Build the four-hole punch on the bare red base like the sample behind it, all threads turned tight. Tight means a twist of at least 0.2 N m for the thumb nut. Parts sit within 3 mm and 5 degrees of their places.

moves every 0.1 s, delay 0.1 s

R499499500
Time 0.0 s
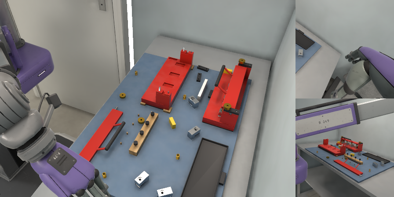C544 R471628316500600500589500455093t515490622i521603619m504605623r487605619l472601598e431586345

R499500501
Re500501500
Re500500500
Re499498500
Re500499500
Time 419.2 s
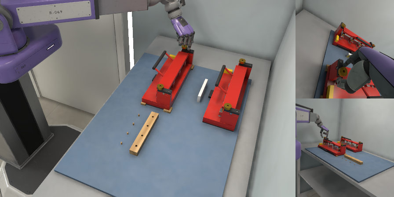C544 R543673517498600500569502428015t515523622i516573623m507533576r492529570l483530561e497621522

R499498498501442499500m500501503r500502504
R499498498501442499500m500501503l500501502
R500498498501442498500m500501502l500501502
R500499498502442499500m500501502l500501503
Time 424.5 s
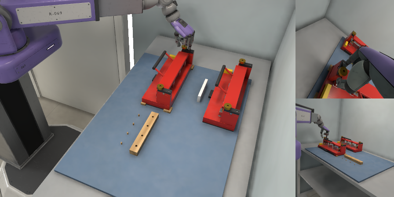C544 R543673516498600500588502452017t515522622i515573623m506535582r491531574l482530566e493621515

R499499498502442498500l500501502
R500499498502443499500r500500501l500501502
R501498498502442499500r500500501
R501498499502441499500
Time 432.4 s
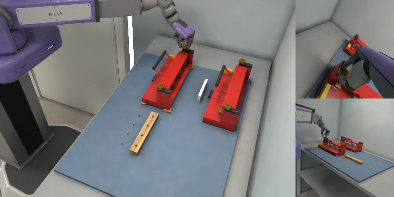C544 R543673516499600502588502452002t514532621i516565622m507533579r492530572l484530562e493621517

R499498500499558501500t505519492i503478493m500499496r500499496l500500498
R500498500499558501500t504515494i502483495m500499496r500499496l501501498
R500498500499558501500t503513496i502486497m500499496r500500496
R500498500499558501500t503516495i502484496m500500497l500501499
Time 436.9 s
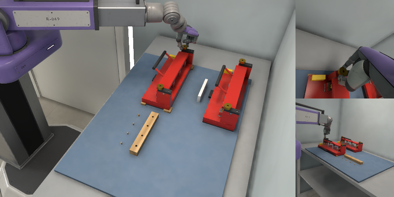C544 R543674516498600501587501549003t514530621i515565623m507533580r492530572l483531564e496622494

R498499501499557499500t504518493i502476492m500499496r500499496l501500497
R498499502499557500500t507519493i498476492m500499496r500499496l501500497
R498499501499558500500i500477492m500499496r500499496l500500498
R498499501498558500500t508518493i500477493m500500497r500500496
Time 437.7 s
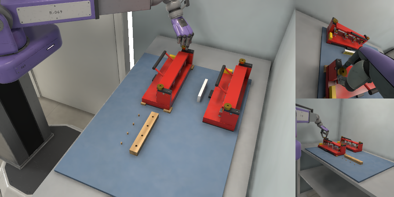C544 R543674516500600502545501411003t516529621i515564622m507532571r492528565l483531557e503622529

R500499502499557502500t501503499i500495499r499501499
R500499501500554502500t501501499i500497499m500500503r499501500l501500503
R500498501500535502500t500501500m500501505r499501502l501500505
R500498501500515501500t501504499i501493499r500501502
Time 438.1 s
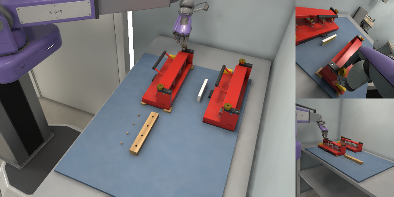C544 R543674516501600501469501405005t516529621i515565623m507532571r492529565l483531557e524622534

Rt501510497i502488497l501500503
Rt501514496i502483496m500500499r500500497l501500500
Rt501512496m500499497l501500498
Rt500506498i501492498m500500499r500500498l500500499
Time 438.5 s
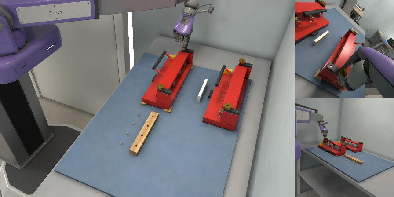C544 R543674516500600500457500410004t516530621i515565623m507533575r492530568l483531560e528622534

Rt500499500i501500500m500500501r500500501l500500501
R499499501500487500500t500499500i500501500
R498499500501465500500t500498500
R498499499501449500500i499500500
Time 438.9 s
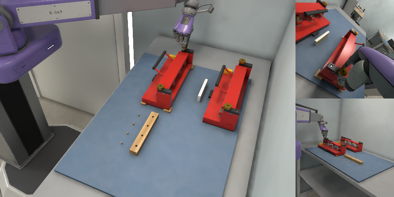C544 R543674516500600500462500407006t516529621i516567623m507533574r492529567l483531559e527622534

R498498499500443499500t500498500i501500500
R499498500500441499500t500495500i500503500
R498498500500442499500
R498499499500442499500t500497500i500503500m500500502r500500501l500500502
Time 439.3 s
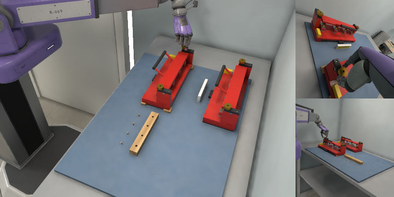C544 R543674516499600501536501407009t516526621i516569623m507533574r492529568l483531560e507621531

R498499499501442498500i500502500m500502504r500500503l500501504
R499499499501442498500m500503505r499500503l500501505
R499499499501442499500t499499501m499503505r499500503l500501505
R499499498501442499500m499500507r499501503l500501504
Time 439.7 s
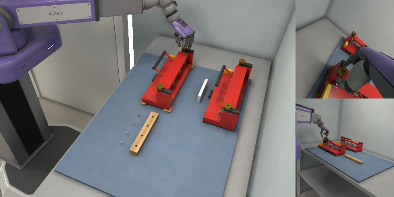C544 R543674516499600501588502453014t516524621i515572623m507534577r492529570l482531562e492621515

R500498498501442499500m500500506r500501503
R500498498502442498500i500501500m500500505r500501503l500501502
R500498499502442499500r500501503l500501502
R500499499502441499500r500501503l500501502
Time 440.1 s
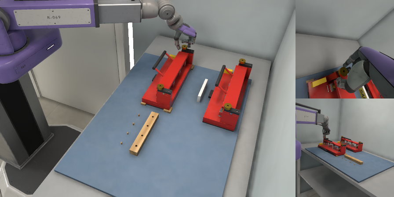C544 R543674516499600499592501540016t515523622i515572623m506535585r492530575l482532566e494621497

R501499499502441500500m500501501l500500504
R501498499502453500500
R500498499502475500500
hold
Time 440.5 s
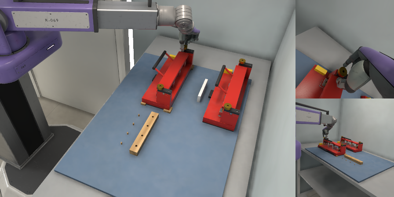C544 R543674516500600500538500592017t515523622i515573623m506536587r492531578l482532570e511622487

hold
R499498499500500500500
Rt500502500
Rt500505500i500497500
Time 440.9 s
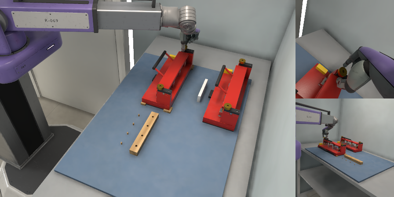C544 R543673516500600501532499595017t515523622i515573623m506537587r492531578l482532570e513622486

R499499500500501500500t500505500
R499499499500502500500t500505500i500496500
Ri500496500
R499499499500501500500t500502500i500496500
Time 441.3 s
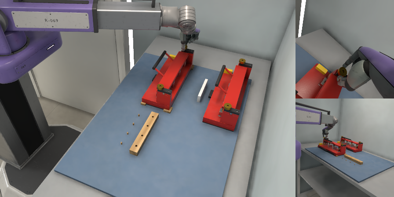C544 R543673516500600501533499594009t515528622i516569623m506537587r492531578l482532570e512622486

R499499500500505500500t500503499
R499499500500524500500t501515495i502486497m500499497r500499497l501500498
R498499500500543500500t502524491i503477494m500498496r500499496l501499496
R498498500500554500500t503523491m500498496r500499496l502499496
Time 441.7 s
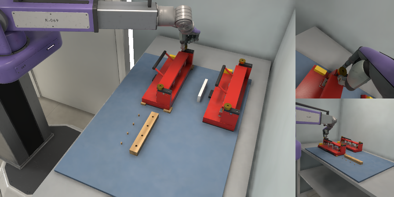C544 R543674516499600501553500585005t514530622i516566623m506536586r492531577l482532569e509622487

R498498500499558500500t504523491i503477493m500498496r500499496l502499496
R498498500499558500500t505522492i504478494m500498496r500499496l502500496
R498498500499557499500t504519493i503481495m500498496r500499496l501499496
R499499501499557499500t503516494i502483496m500499496r500499496l501499496
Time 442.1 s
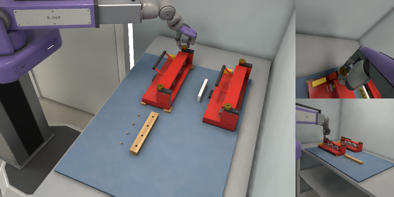C544 R543674516498600501598502521003t514532622i516566623m506533581r492530573l484531564e494621498

R499499501499557499500t503512496i501487497m500499496r500499496l500499496
R499498501499558500500t503510497i501490498m500499496r500499496
R500499500499559500500t503508497i501492498m500499496r500499496l500500498
R500499500499559500500t502507498i501492499m500499496r500499496l500501498
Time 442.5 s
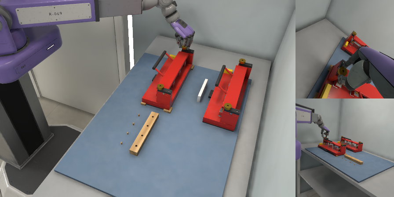C544 R543674516499600502583502445003t515531622i515566623m507532576r492529568l483530559e493621517

R500498500498558501500t502510497i501490498m500500496r500500496
R500498500499558501500t503517494i502484496l500501500
R500499501499557501500t504520492i503481495
R500499501499557501500t504519493i503483496m500501499r500501498
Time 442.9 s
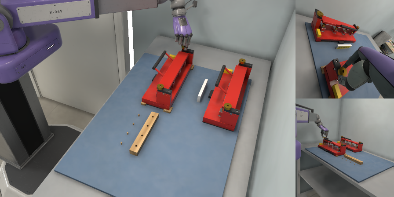C544 R543674516501600502517502401003t514531622i515565623m507532572r492528565l483531557e508622531

R500498500499554502500t504521492i503480495m500500499l501500500
R500498500500536502500t504521492i503478494m500500499
R500498499500515501500t504519493i503480495
Rt503514495i502485496m500500499r499500498
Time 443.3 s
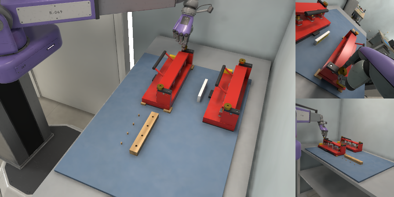C544 R543674516500600501457501410002t514531621i515566623m507532571r492529564l483531557e527622534

Rt503510497i501489498
Rt503508498i501493499
Rt502504499i501496499r500500499
R500499500500499500500t500501500i501500500r501500500
R500499500500487500500t500500499m500500501
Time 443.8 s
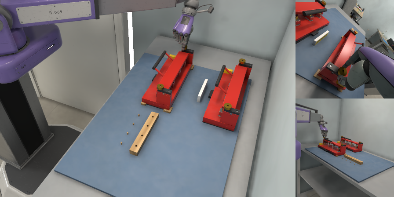C544 R543674516500600501457500410004t515530622i516567623m507532570r492529564l483531556e528622534

R499499499500466500500i499500500
R498499499501449499500t500499500i499500500r499500500
R498498499500442499500t500499500
R498498499500442499500t500495500i501504500m500500501l500500501
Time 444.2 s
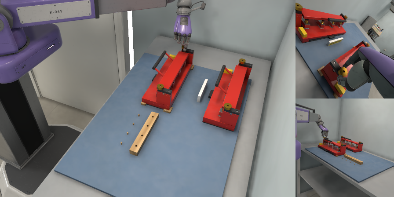C544 R543674516499600501506501400007t515528622i515569623m507532571r493529565l483531557e517622534

R498499499500441499500t500493500i501505500m500501507r499501506l499500502
R498499499501442499500i500504500l499500508
R498499500501441498500t500497500m500503511l500499508
R499499499501441498500r500502508l500501509
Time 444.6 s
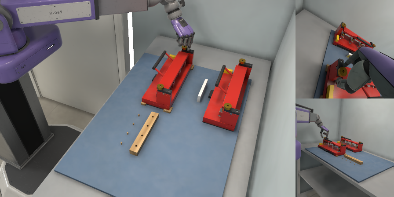C544 R543674516498600501576502435015t515522622i516573623m507533577r492529570l482531562e498621524

R499499499501442498500m499502507
R499499498501442499500r500501503l500502505
R499499498501442499500m500501503r500500502
R500498499502443499500m500501502l500501502
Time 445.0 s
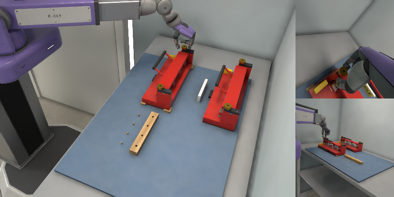C544 R543674516498600499599502512017t515522622i515573623m506535585r492531577l482532569e491621506

R500498499502442499500
R500498499502442499500l500500501
R500499499502441499500
R500499500502453500500
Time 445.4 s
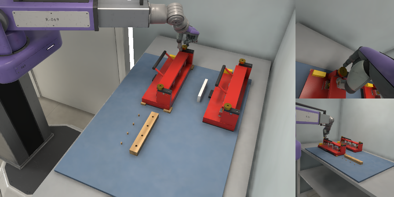C544 R543674516500600499560501580017t515522622i515573623m506536587r492531578l482532570e502622490

R500498500502476501500
R499498500501493501500
hold
R499499499
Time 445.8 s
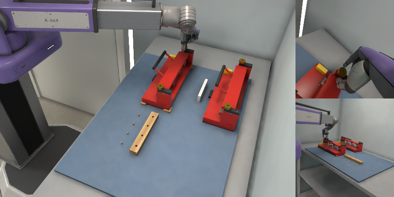C544 R543673516500600500532500595017t515522622i515573623m506536587r492531578l482532570e513622486

Rt500501500i500498500
Rt500504500i500495500
R499499499500501500500i500495500
Rt500504500i500494499
R499499499500502500500t500504500
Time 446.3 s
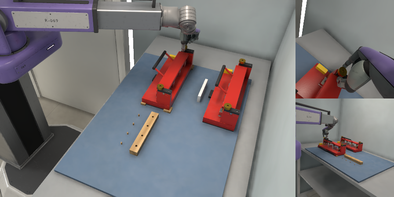C544 R543674516500600500533500595012t515525622i515568623m506536587r492531578l482532570e513622486

Ri499500500
R498499499500505500500t500499500i500503500
R498499499500523500500t501508498i502492499m500499498r500500498l501500499
R498499500500544500500t502524491i504475493m500498496r500499496l501499497
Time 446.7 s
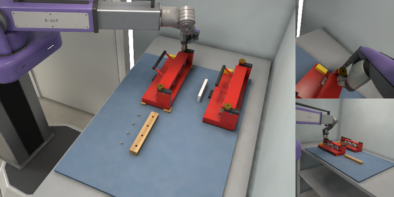C544 R543674516499600500539500592010t515528622i515569623m506536587r492531578l482532570e512622486

R498499500500555500500t504535483i506462485m500498496r500499496l502499496
R498499500500557500500t505532484i506464485m500498496r500499496l502499496
R498499500499557500500m500498496r500499496l502499496
R498498500499558499500t505530486i505466487m501499496r500499496l501499496
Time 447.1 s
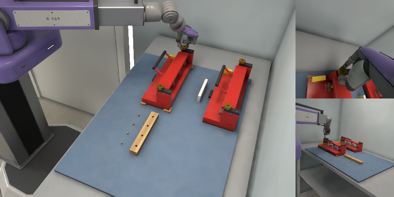C544 R543674516498600501591501541002t514532621i516565623m506534582r492530574l483531565e497622494

R499498500499558499500t505527488i505469489m501499496r500499496l501499496
R499499501499557500500t504523490i504473491m500499496r500499496l501500497
R499499501499558500500t503517494i502480495m500499496r500499496l500500497
R499499500498558500500t503512496i502486497m500499496r500499496
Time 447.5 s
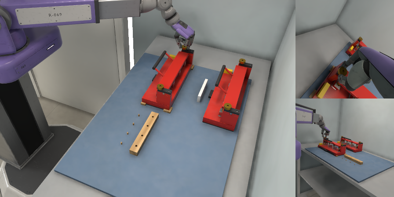C544 R543674516499600502593502463002t515532621i516566623m507533577r492529570l484530560e491622512

R500499500498558500500t502508498i501490498m500499496r500499496l500500498
R500499500499558501500t501506498i501494499m500500496r500500496l500501499
R500499500499559501500t501504499i500496500m500501498r500501498
R500499501499558502500t501503499i500498500m500501501l500501502
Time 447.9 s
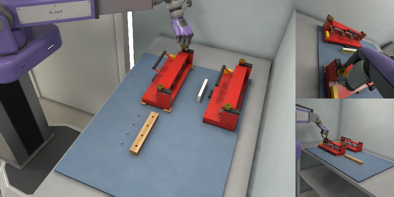C544 R543674516500600502537502407004t515529622i516565623m507532572r492528566l483530558e503622528

R500499501499558502500i500499500m500501504r499501501l500500504
R500499500499554501500t502505499i500497500m500501505r499501502l500500505
R500499500499535501500t502509498i501492499m500500502r499501500l501500503
R499498500500515501500t503512497i502488498m500500498r500500497l501500500
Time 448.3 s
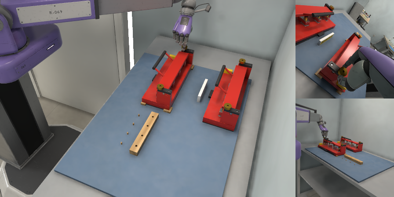C544 R543674516501600500462501407005t515529621i515566623m507533576r492529569l483531561e524622534

Rm500499496l501500498
Rm500499496r500500496l501500497
R500499500t502510497i501491498m500500497r500500496
Rt501505499i500496499m500500499r500500499l501500500
R500499500500499500500t500499500i500499500m500500502r500500502l500500502
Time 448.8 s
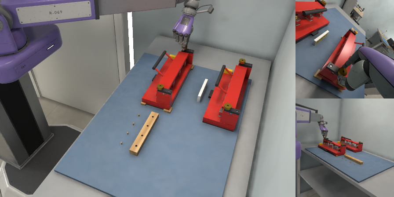C544 R543674516500600501457501410004t515530622i516565623m507533571r492529565l483531557e528622534

R499499500500486500500i500501500
R499499499500464500500
R498499499500448499500t500499500
R498498499500441499500t500498500i500501500
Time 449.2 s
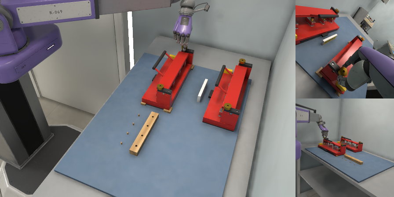C544 R543674516499600501487501401006t515529622i516567623m507532574r492529567l483531559e522622534

R498498500500439499500t500495500i500505500m500501501l500500501
R499499499500439499500t500493500i500507500m500501503r500500503l500500504
R499499499501440499500t500496500i500504500r500500505l500499506
R498499499501439499500m500500507r500500505l500501508
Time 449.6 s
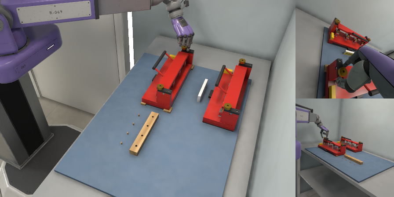C544 R543674516498600500566501425015t515523622i516573623m507533576r492529569l482530561e501622527

R499499499501439498500i500499500m499501507r499501503
R501499503502439498500i501498500m499501506r499501503l500502504
R503499507502440498500r499501503l500502504
R503499512502439498500i502499500m500501503r500501503l500501502
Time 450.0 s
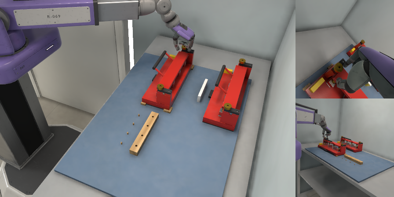C544 R542674511498600499600502497015t515522622i514572623m506534583r491530575l482531568e491622507

R502500510501440499500m500501503r500501502l500501502
R501498500502440500500i500501500m500501502
R500498498502439500500m500502502
R500498498502438500500m500501501l501500501
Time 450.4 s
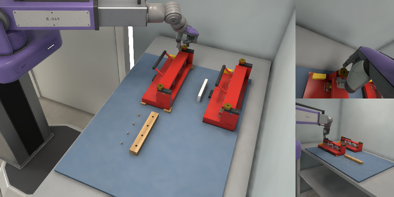C544 R543674516499600499569501573016t515522622i516572623m506535586r491531578l481532570e499622493

R500498499502450500500
R500498499502471501500
hold
hold
